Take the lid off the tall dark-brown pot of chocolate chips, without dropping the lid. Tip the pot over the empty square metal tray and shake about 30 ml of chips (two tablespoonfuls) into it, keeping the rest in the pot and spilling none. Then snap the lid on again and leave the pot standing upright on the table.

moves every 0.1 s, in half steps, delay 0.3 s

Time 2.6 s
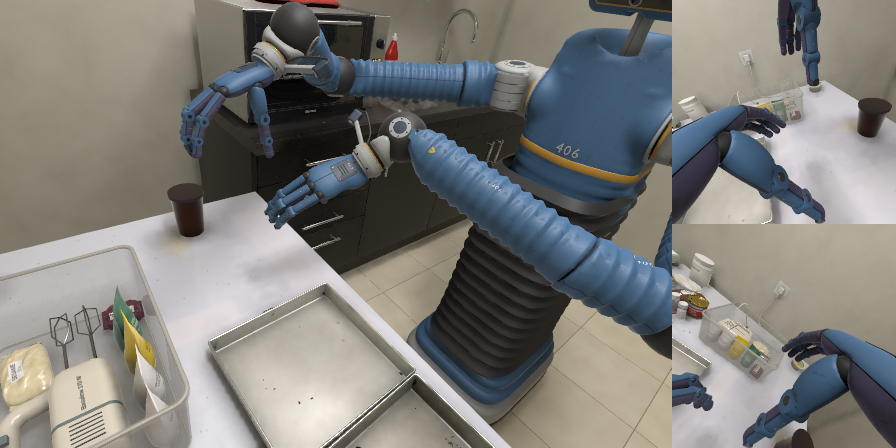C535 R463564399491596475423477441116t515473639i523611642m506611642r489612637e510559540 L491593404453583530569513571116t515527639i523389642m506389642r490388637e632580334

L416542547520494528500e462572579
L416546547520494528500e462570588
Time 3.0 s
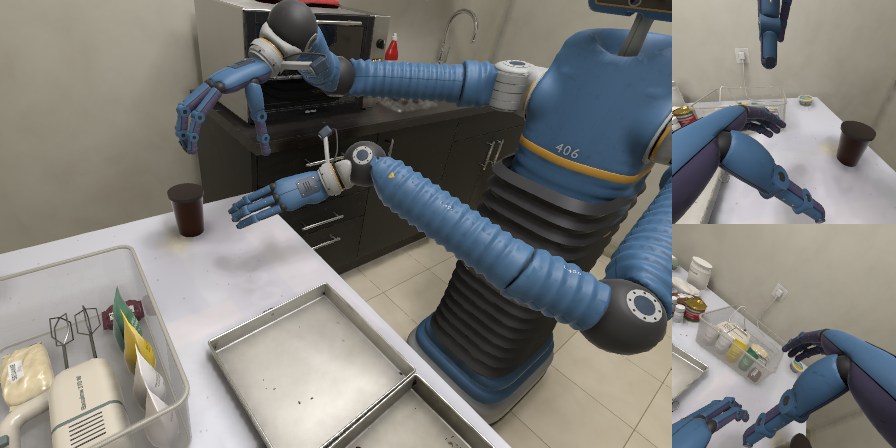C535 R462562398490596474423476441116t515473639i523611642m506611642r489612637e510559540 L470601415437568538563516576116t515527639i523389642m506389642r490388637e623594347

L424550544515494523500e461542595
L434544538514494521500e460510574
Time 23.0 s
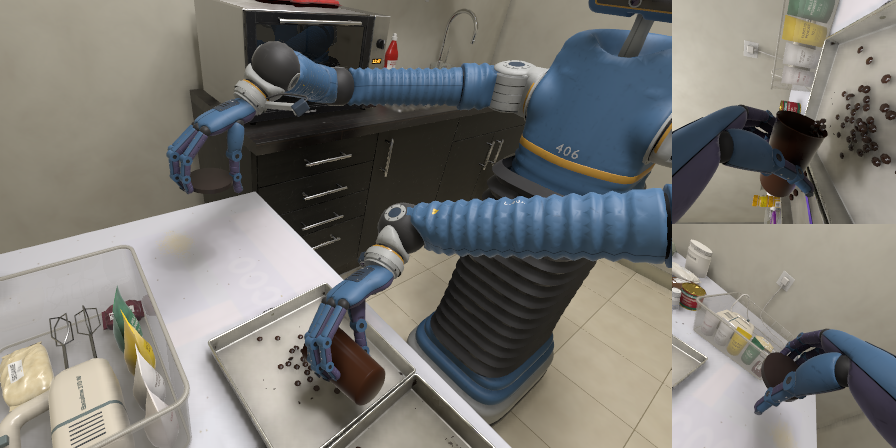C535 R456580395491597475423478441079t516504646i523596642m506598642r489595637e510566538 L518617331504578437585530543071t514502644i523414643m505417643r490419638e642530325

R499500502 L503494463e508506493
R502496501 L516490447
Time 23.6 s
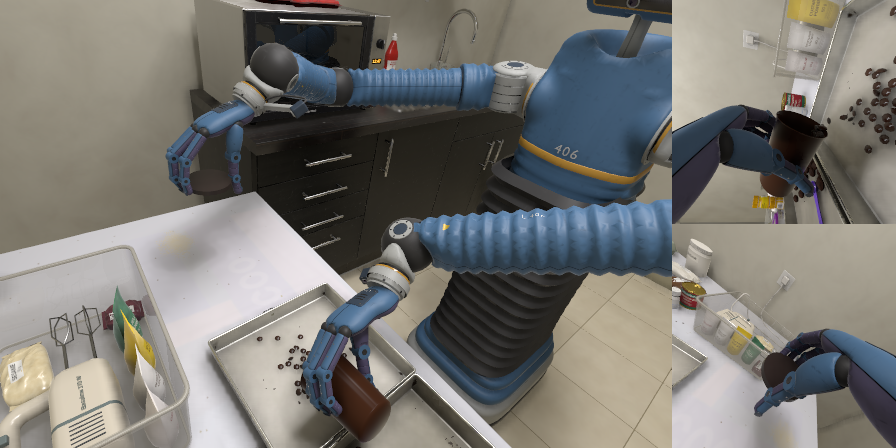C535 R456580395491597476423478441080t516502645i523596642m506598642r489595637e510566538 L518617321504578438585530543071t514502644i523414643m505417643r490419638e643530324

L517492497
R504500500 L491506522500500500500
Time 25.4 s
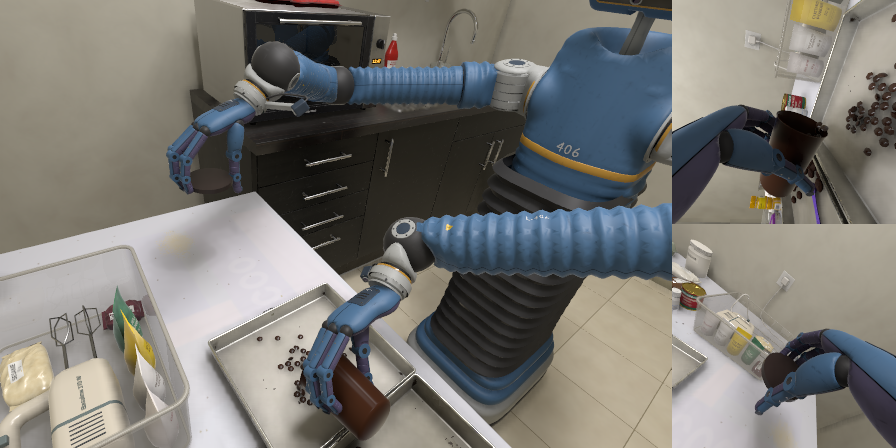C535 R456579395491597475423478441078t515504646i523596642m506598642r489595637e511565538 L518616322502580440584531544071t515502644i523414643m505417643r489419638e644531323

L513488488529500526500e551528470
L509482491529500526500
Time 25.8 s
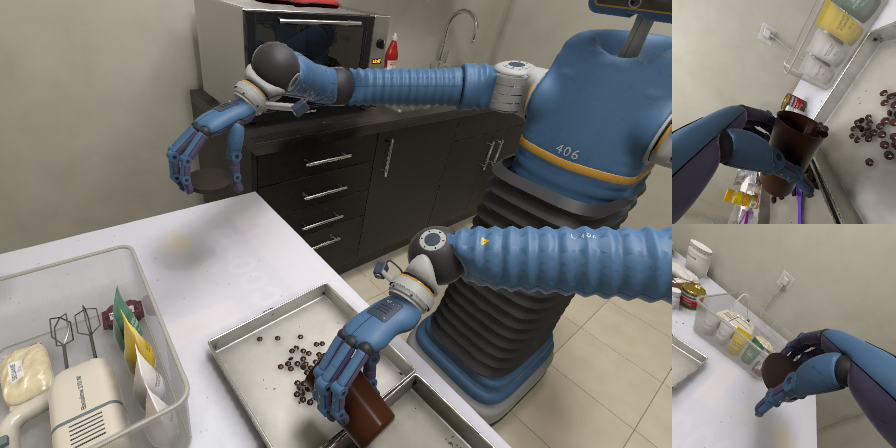C535 R456579395491597476423478441080t515502645i523596642m506598642r489595637e510566538 L519616320486589457578536551072t514503643i523414643m506417643r489419638e655535316

L481478524532502525500e516530490
L466474541530502524500e496526500
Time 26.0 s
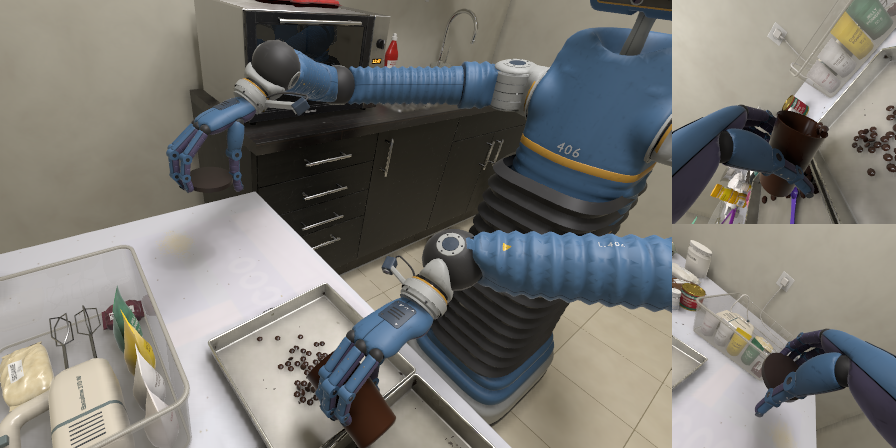C535 R456579395491597476423478441080t514502645i523596642m506598642r489595637e511565538 L519614320478592467574538555072t514503643i523414643m506417643r489419638e661537313

L456476556531504523500e482536504
R501494503 L446474567531506523500e470538510
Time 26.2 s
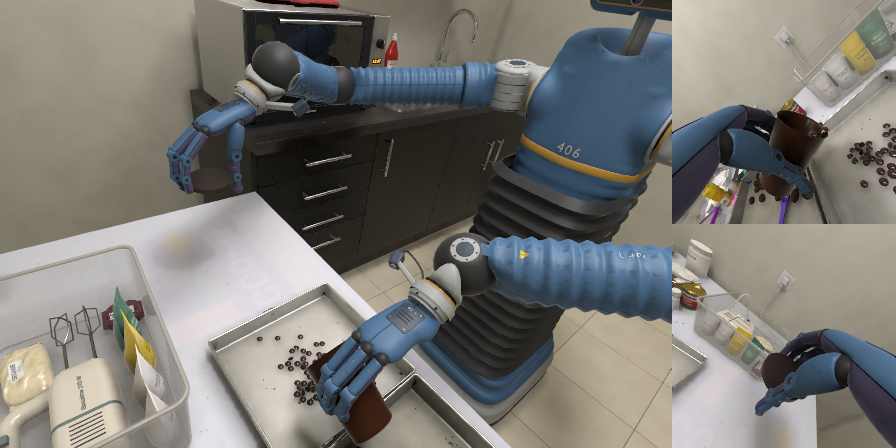C535 R456579395491597476423478441078t515503646i523596642m506598642r489595637e511565538 L517613322469593478571538559072t514503643i523414643m506417643r489419638e665540310

L441482573531506523500e461540516
R502494501 L435478575531506523500e453542521
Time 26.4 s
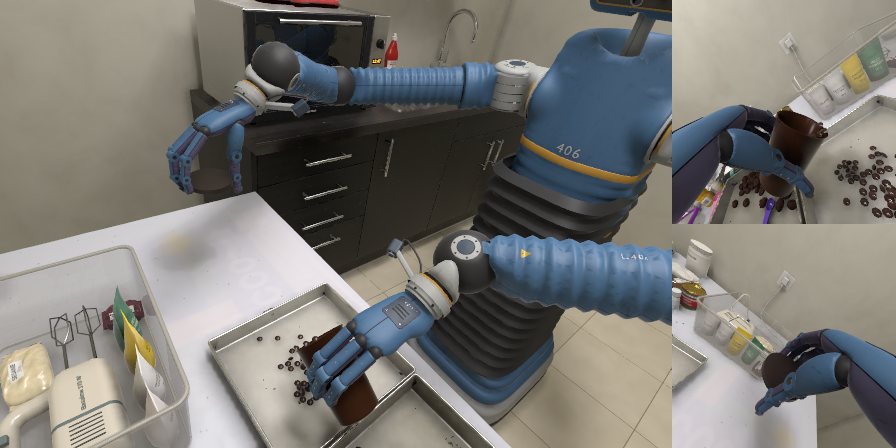C535 R456579395491597476423478441078t515504646i523596642m506598642r489595637e510565538 L513610328461591489569537563072t514503643i523414643m506417643r489419638e666543310

L435484579531506523500e450550524
L435496579529504522500t501478503e445562528
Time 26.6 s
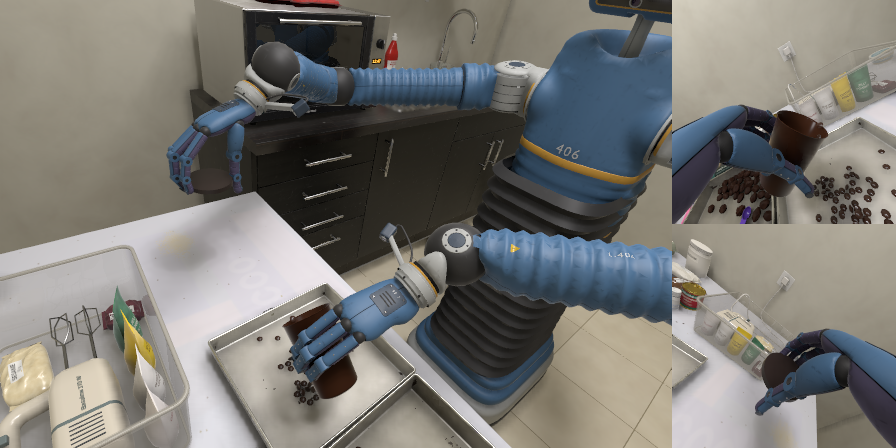C535 R456580395491597476423478441078t515504646i523596642m506598642r489595637e510566538 L506609336453589501567535565072t514503643i523414643m506417643r489419638e663546311

R503496499 L432498580529504522500e443566532
L432498580528504521500e443566536
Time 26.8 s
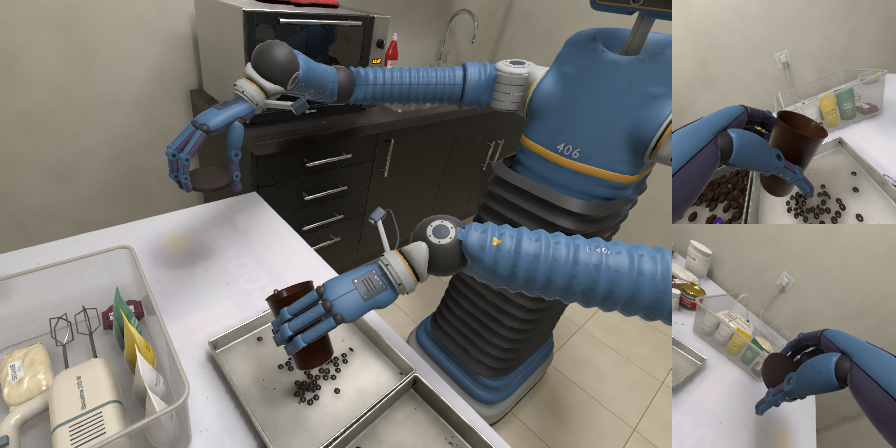C535 R456579395491597475423478441078t515504646i523596642m506598642r489595637e510565538 L498606345447584512566533568072t514503643i523414643m506417643r489419638e659549313

L435504579529504519500e443576543
L433506578528504521500e442580549
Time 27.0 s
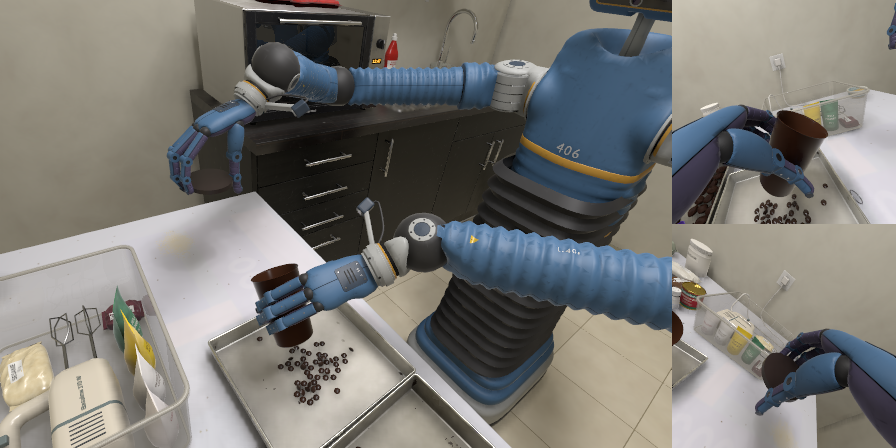C535 R456579395491597476423478441078t515504646i523596642m506598642r489595637e510566538 L490606354441578521565530570072t514503643i523414643m506417643r489419638e654555315

R503496499 L432510580526504520500
R502506496504500496500 L434520581526504520500
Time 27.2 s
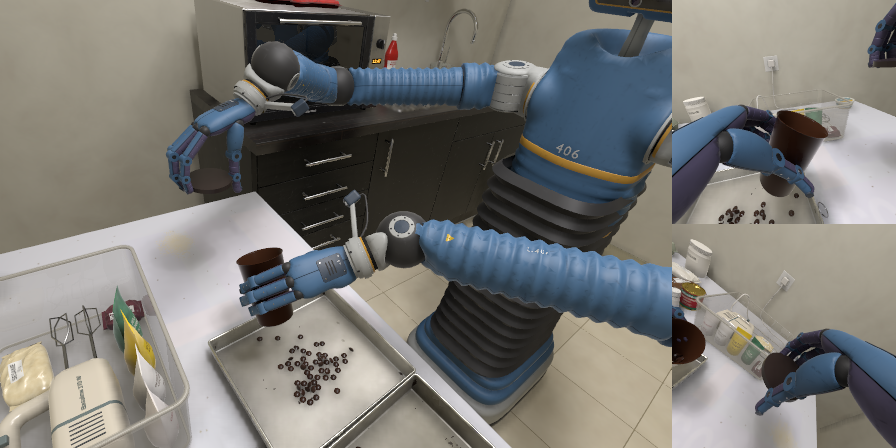C535 R456579395491597476423478441078t515504646i523596642m506598642r489595637e510566538 L482606363436571530564527572072t514503643i523414643m506417643r489419638e648561319

R498512495509500491500 L433526578526504520500e443598572
R496526494513500487500 L439540572525504517500
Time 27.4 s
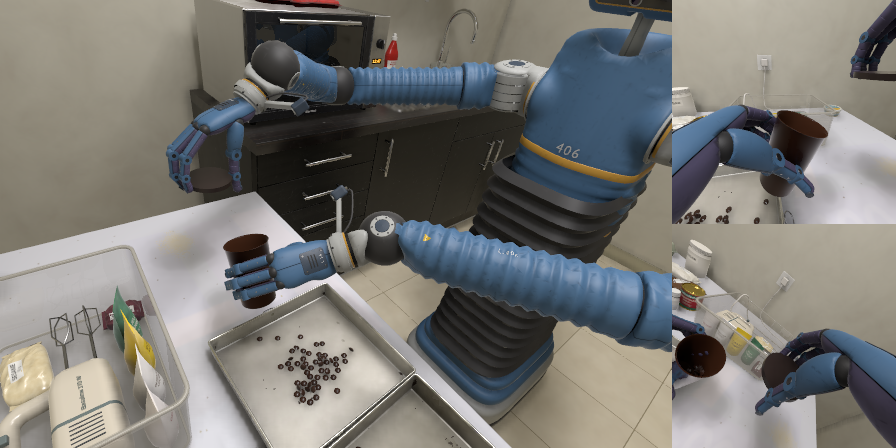C535 R456579395491597475423478441078t515504646i523596642m506598642r489595637e510565538 L474607372432563538563524574072t514503643i523414643m506417643r489419638e642569323

R496540494514500485500 L446548567521504515500
R498560495513500487500 L461558550516502513500
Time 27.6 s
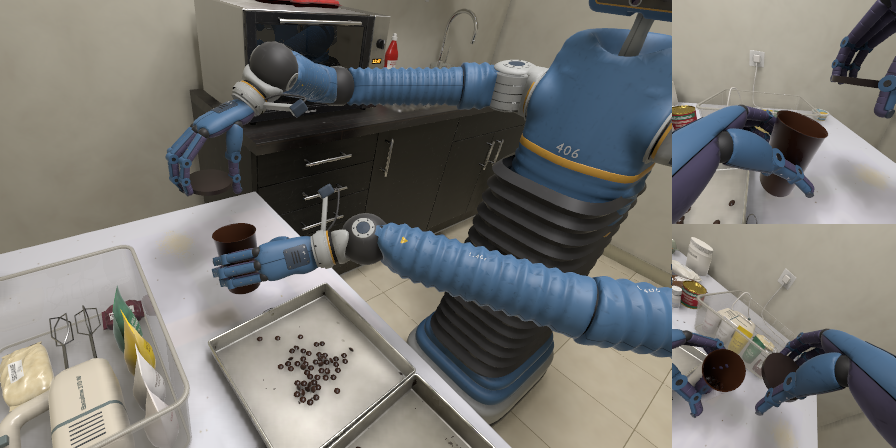C535 R456580395493597477422481440078t515504646i523596642m506598642r489595637e510565537 L467609381429554545563521575072t514503643i523414643m506417643r489419638e636578330

R500572496513500488500 L475558532511500510500e481582564
R501568498509500491500t502527501i498479498 L487544516508500506500
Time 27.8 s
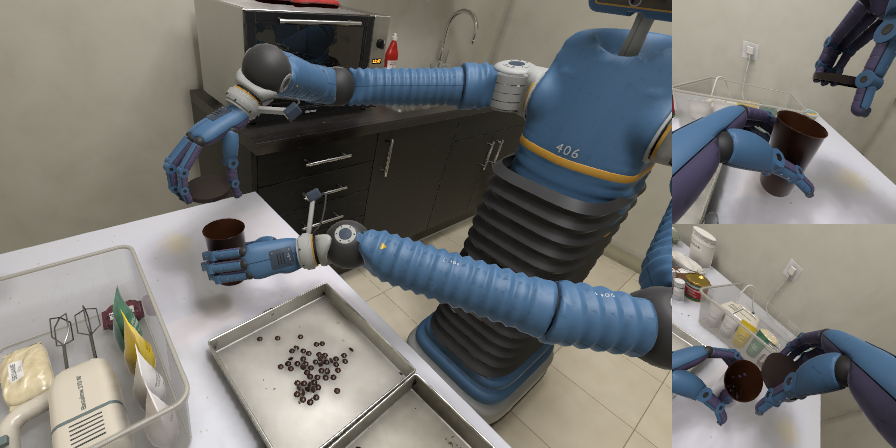C535 R455586395500599484421490439078t515504646i523596642m506598642r489595637e510565532 L458615391427544552564517575072t514503643i523414643m506417643r489419638e629593341

R504552497505500494500 L495526511
R503536499504500497500 L500510504t502478504i499513499m499514496
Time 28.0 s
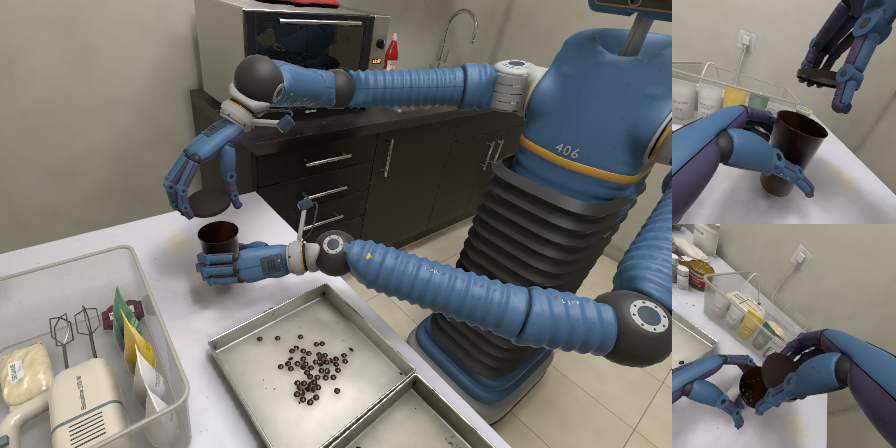C535 R455592394504599487421495439078t515504646i523596642m506598642r489595637e510566531 L455619394426540554564516575072t514503643i523414643m506417643r489419638e627598345

R503524499504500497500
R502510501
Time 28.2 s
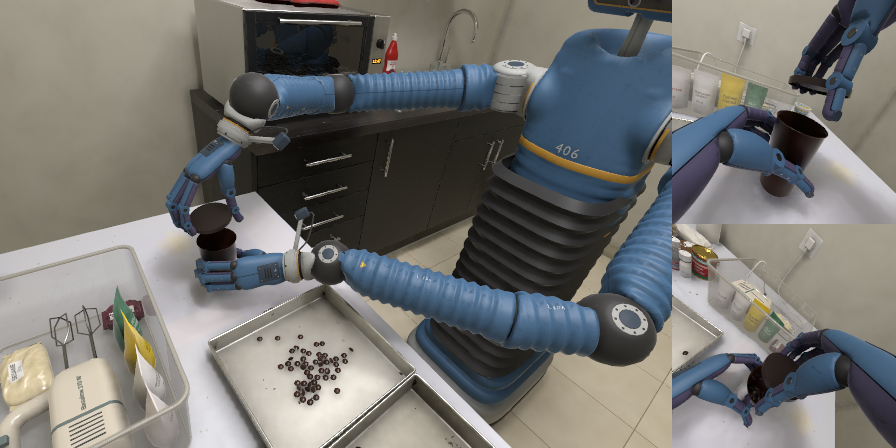C535 R455599394507599490421500439079t515503646i523596642m506598642r489595637e511568529 L454624396426538555564515576072t514503643i523414643m506417643r489419638e627604349

hold
R502496501
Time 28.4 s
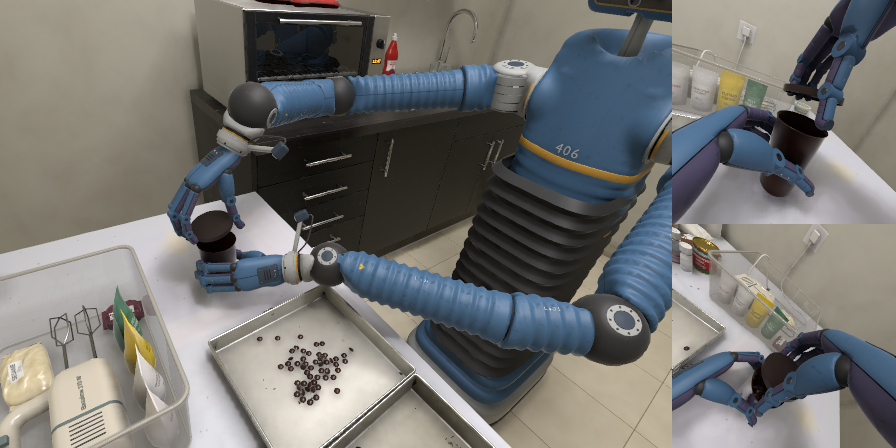C535 R455603394508599492421501439080t515502645i523596642m506598642r489595637e511570529 L454625396425537555563515576071t516501644i523414643m506417643r489419638e626605351

Lt499481502m500515496
R503496499
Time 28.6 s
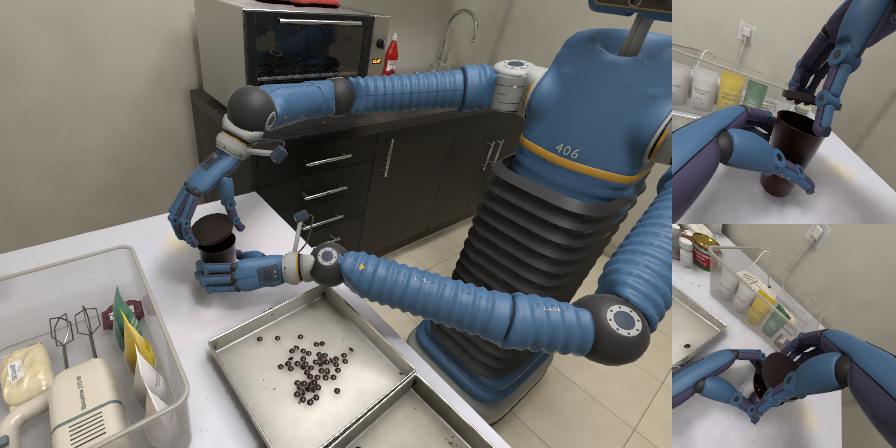C535 R455604395509599492421502439080t515502645i523596642m506598642r489595637e511571528 L454625396425537555563515576069t516500645i523414643m505417643r489419638e626606351

hold
hold
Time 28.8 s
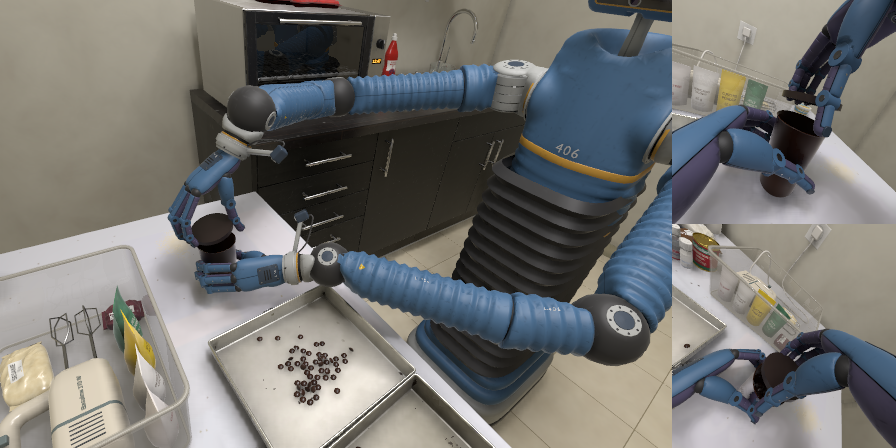C535 R455604395509599492421502439080t515502645i523596642m506598642r489595637e511571528 L454625396425537555563516576070t516500645i523414643m506417643r489419638e626606351

hold
R501508498499500497500
R501520498498502495500
R503522499 Lt498480502
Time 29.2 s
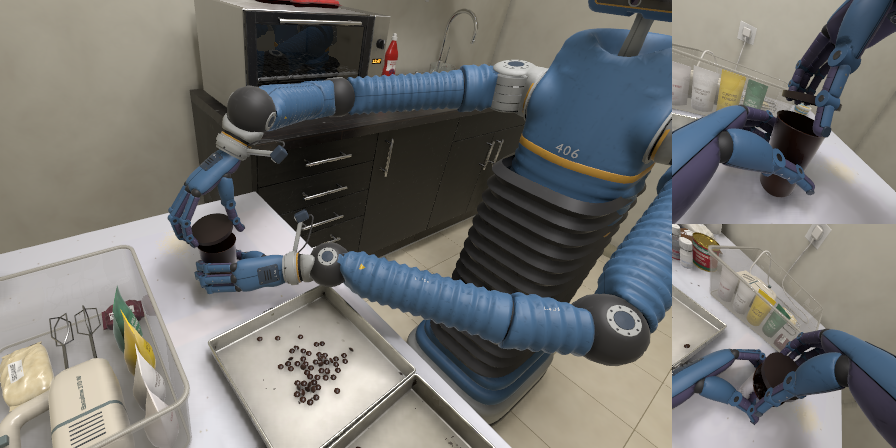C535 R455604394509599492421502439080t515502645i523596642m506598642r489595637e511571528 L454625396425537555563516576070t516501645i523414643m506417643r489419638e626606351

R503514499
R506506501
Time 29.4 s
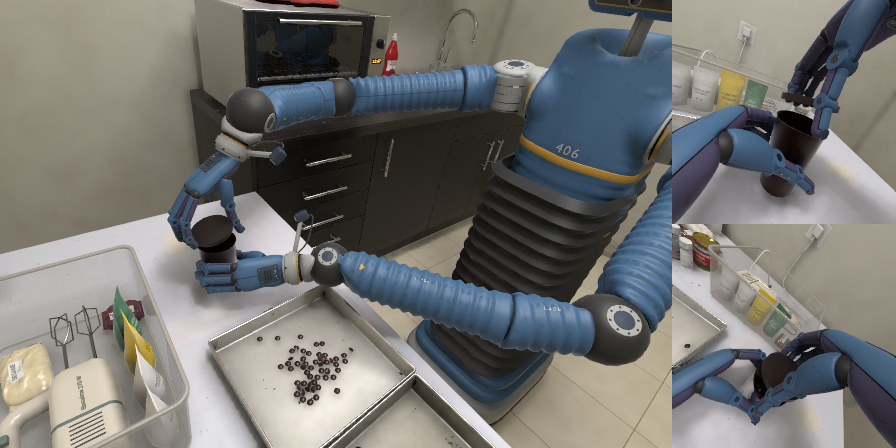C535 R455607394511599492421504439080t515502645i523596642m506598642r489595637e511572528 L454625396425537555563516576070t516501645i523414643m506417643r489419638e626606351

R508502502
R509498505
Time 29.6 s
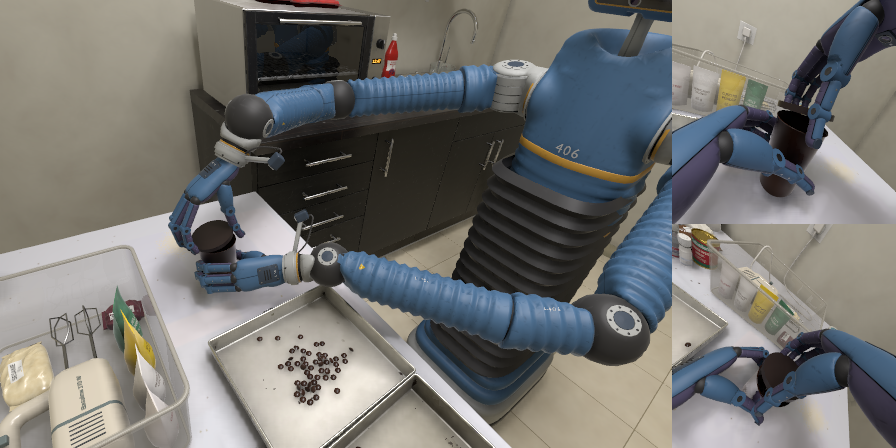C535 R455609394511599491421504439080t515502645i523596642m506598642r489595637e511572528 L454625396425537555563516576070t515501644i523414643m506417643r489419638e626606351

R509498505497500501500
R509500505494500508500
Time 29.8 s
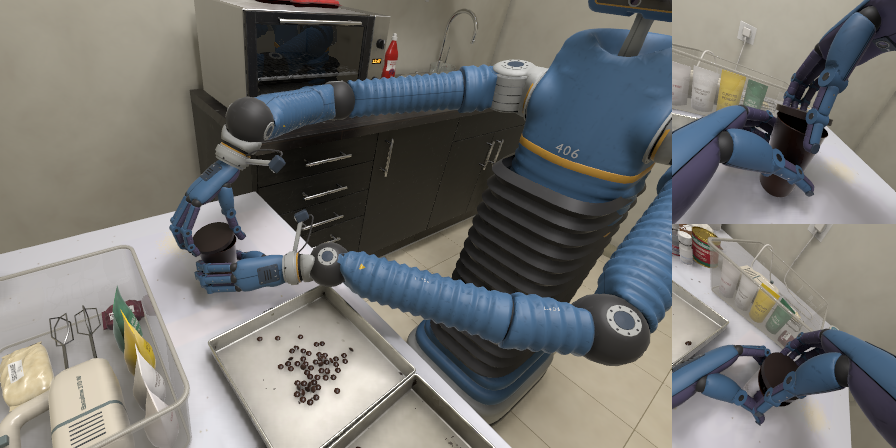C535 R456610394511599491421504439080t515502645i523596642m506598642r489595637e511573528 L454625396425537555563516576071t515502644i523414643m506417643r489419638e626606351

R507502504491500513500
R505504503488500514500
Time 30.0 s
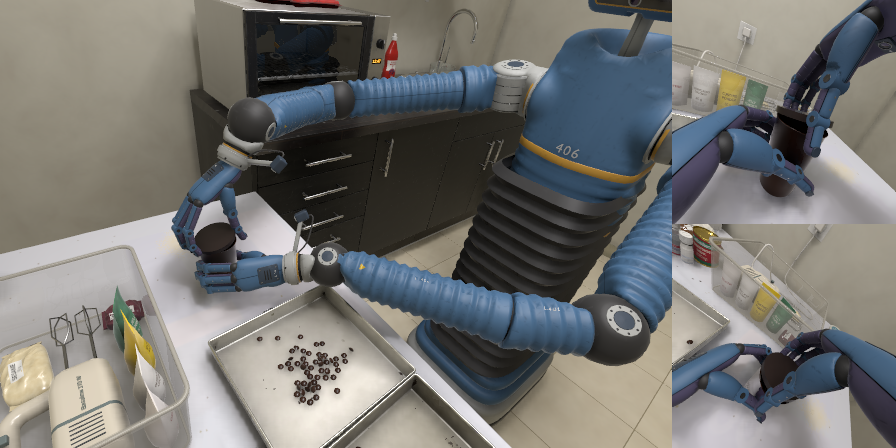C535 R456610395511599491420504439080t515502645i523596642m506598642r489595637e511573529 L454625396425537555563516576071t515502644i523414643m506417643r489419638e626606351

R504506502487500516500t500529502i499479499
R504508500488500514500 L502496501
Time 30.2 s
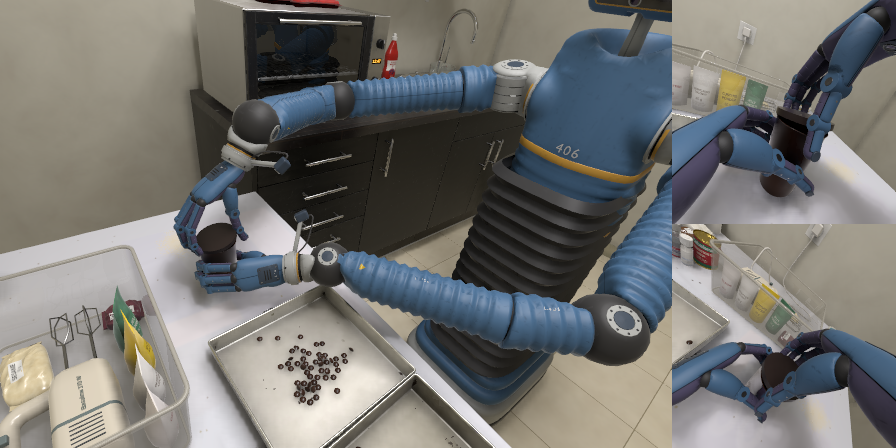C535 R457611395507599489420499439080t515502645i523596642m506598642r489595637e511574531 L454625396425537555563516576071t514502644i523414643m506417643r489419638e626606351

R504504500492500512500
R503502499
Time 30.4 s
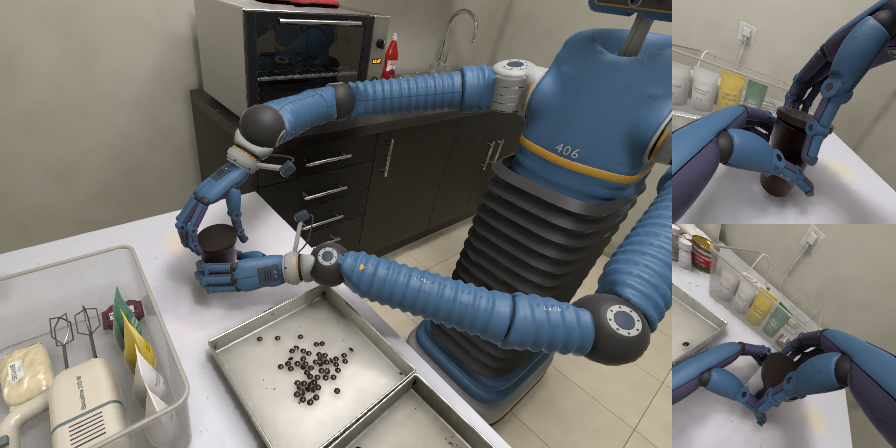C535 R457611395502599484421492440080t515502645i523596642m506598642r489595637e512576534 L454625396425537555563516576071t514502644i523414643m506417643r489419638e626606351

R503500499499500502500
hold
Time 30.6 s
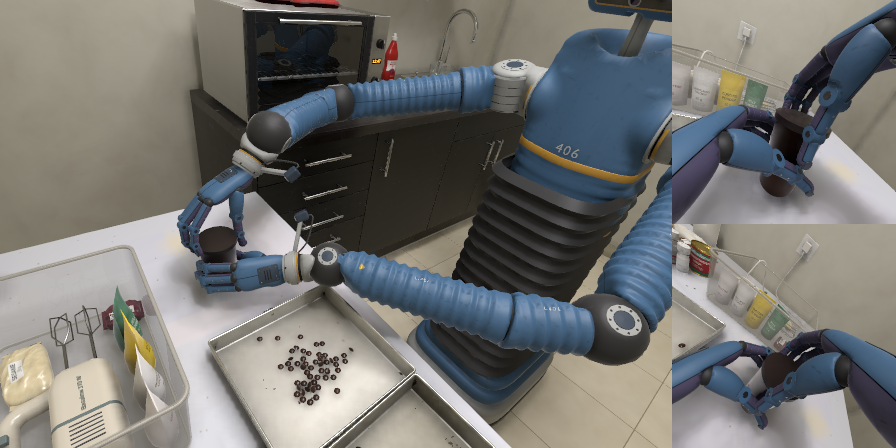C535 R457612395497598480421485440078t515504646i524596642m506598642r489595637e512578537 L454625396425537555563516576071t514502644i523414643m506417643r489419638e626606351

hold
hold
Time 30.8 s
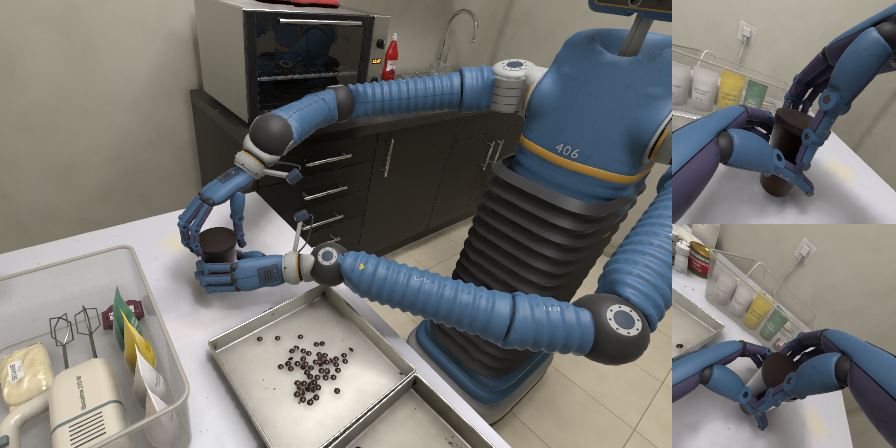C535 R457613395495598479421483440078t515504646i524596642m506598642r489595637e512578538 L454625396425537555563515576071t514502644i523414643m506417643r489419638e626606351

Rt500513501i499489500m501493499r500497500
R501496498t500499500i500500501m500499500r500500501
Rt500499501i500501500m500501500r500501500
R503494499t500502500
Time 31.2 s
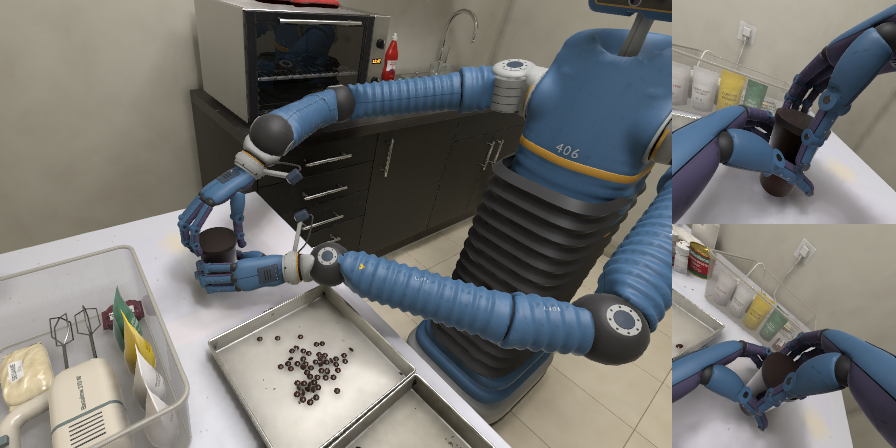C535 R456613395495598479421483440078t515504646i524596642m506598642r489595637e513578538 L454625396425537555563515576071t514501644i523414643m506417643r489419638e626606351

Rt500502498i500501499m500501500r500501499
Rt500499498i500501500m500502500r500502500
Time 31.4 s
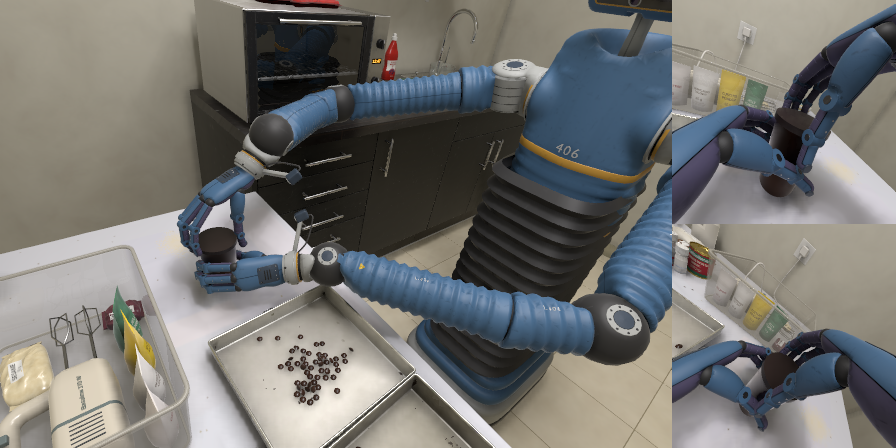C535 R456613395495598479421483440083t515500646i524597642m506599642r489596637e513578538 L454625396425537555563515576071t514501644i523414643m506417643r489419638e626606351

R503490499t500497499i500505500m500505500r500505500
R503486499t501488499i499508500m500509500r500508500
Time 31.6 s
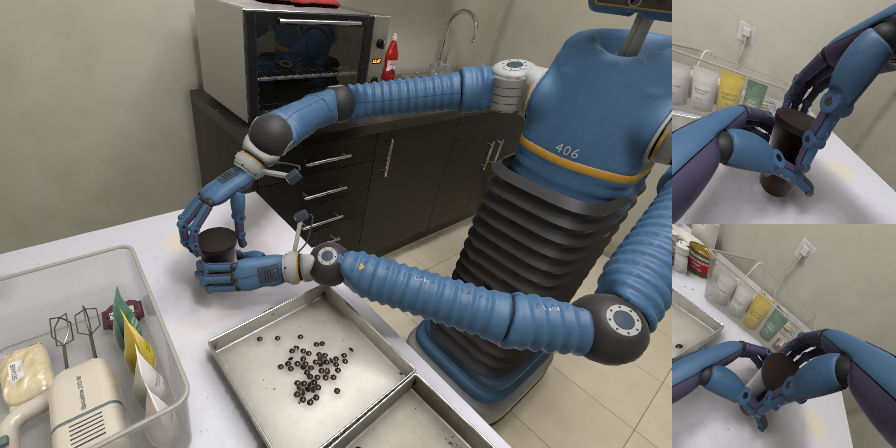C535 R456613395495598479421484440085t515499645i524598642m506600642r489597637e512578538 L454625396425537555563515576071t514501644i523414643m506417643r489419638e626606351

R507480504t500480494i499506500m500506500r500507500
R516474508t500484496m500501500
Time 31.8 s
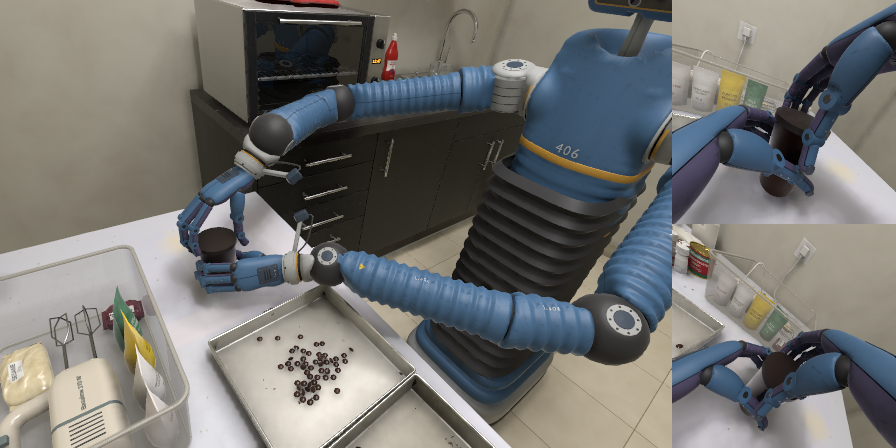C535 R456612395495598479421483440087t515499646i524600642m506602642r489599637e512578538 L454625396425537555563515576071t514502644i523414643m506417643r489419638e626606351

R533472519t500492498i500499500m500497500r500501501
R545478527 Lt500480502
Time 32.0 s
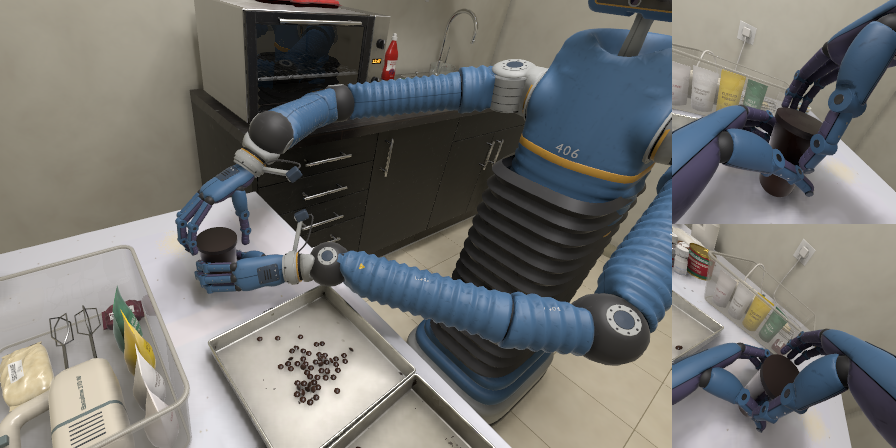C535 R456611395495598479421483440100t515491644i523605642m506608642r489604637e512578538 L454625396425537555563516576071t514502644i523414643m506417643r489419638e626606351

R544490529t500499500
R534500522t500499500
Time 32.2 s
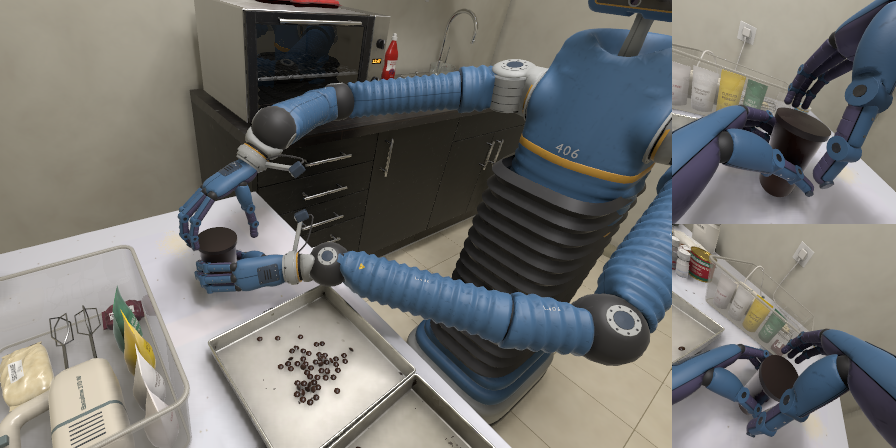C535 R458609396495598479421483440112t515480641i523606642m506607642r489606637e512577539 L454625396425537555563516576071t514502644i523414643m506417643r489419638e626606351

R522508514
R511510505
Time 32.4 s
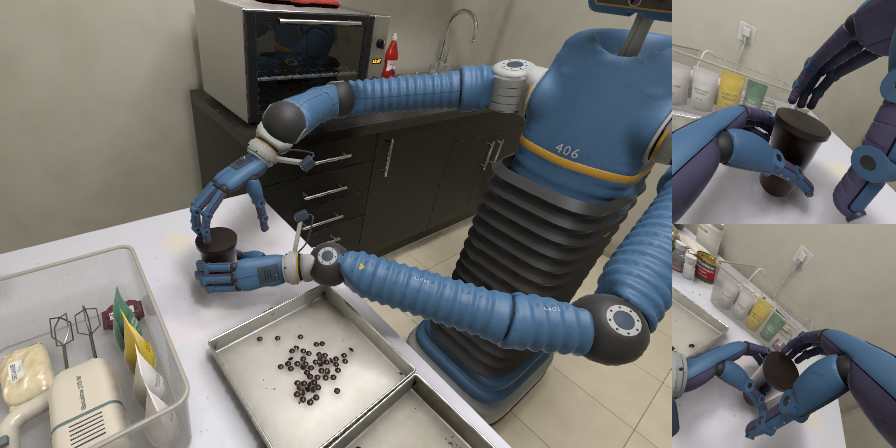C535 R463607400495598479421483441111t515479641i523605642m506606642r489606638e512576543 L454625396425537555563516576072t514502644i523414643m506417643r489419638e626606351

R506512501
R504512500
